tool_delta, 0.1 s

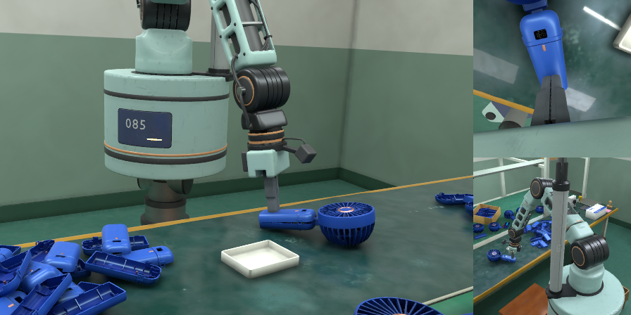R 83 308 866, 16 98 -8, -40 -1 -92, 0. Camera 1077, 1 22 97, 100 -5 0

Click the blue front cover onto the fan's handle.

R485498523501497500501
